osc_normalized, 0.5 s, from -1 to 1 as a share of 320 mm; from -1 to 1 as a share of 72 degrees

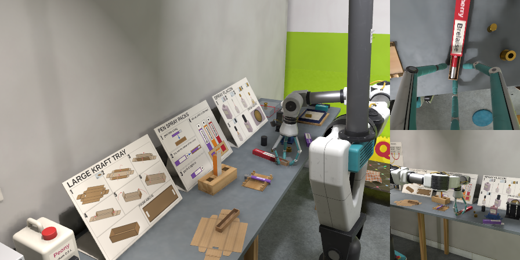R 435 -472 817, 8 0 -100, -48 -88 -4, 47, tips 0 -30 199, 25 15 200, -26 15 200. Base. Camera -246 899 1621, 62 -68 -39, -76 -65 -5

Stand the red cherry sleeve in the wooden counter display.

[0.085, -0.006, 0.003, 0.000, -0.003, -0.016, 0.45, 0.000, 0.000, 0.000, 0.000, 0.000, 0.000, 0.000, 0.000, 0.000, 0.000, 0.000, 0.000]
